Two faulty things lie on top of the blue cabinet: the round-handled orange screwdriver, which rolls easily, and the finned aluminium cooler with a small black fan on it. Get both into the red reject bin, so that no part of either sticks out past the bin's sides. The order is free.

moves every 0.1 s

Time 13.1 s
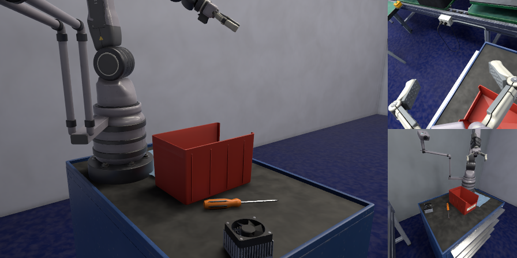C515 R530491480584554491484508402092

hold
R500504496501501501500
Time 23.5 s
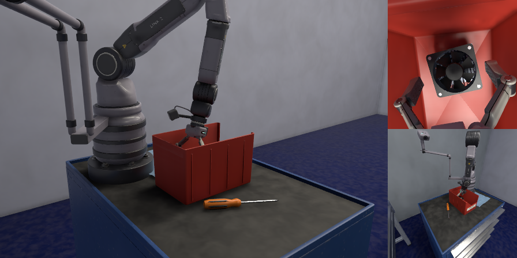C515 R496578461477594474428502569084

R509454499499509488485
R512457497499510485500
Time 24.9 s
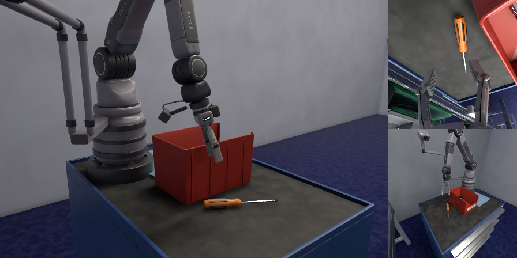C515 R511565428528596498478508597047

R496543502513505501500
R498533505509504501500
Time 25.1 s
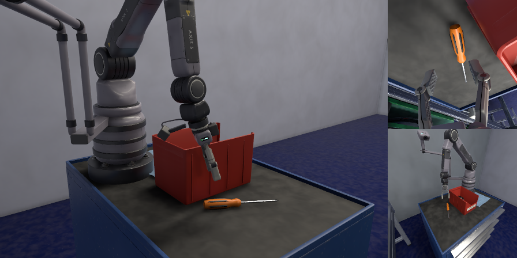C515 R510574428528596507482498598047

R500522504506502500500
R501510502503501500500
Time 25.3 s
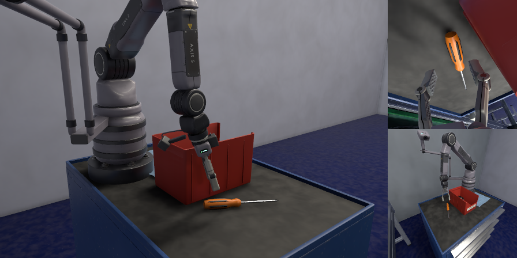C515 R510579429528595511484494598047

R500503501
hold
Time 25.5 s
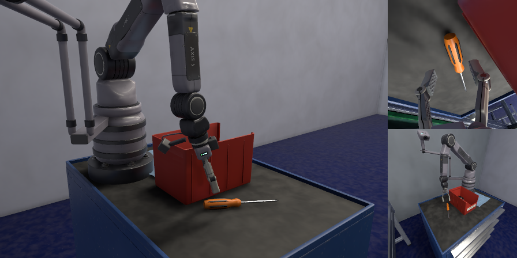C515 R510580429528595511484493599047

hold
R502505501
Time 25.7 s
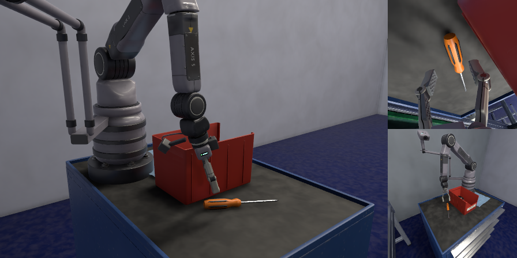C515 R510580429528595511484493599047

R503511502
R504518504
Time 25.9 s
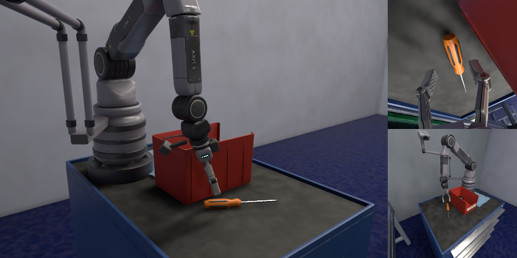C515 R511582430528595511484493598047

R505522505
R506522505
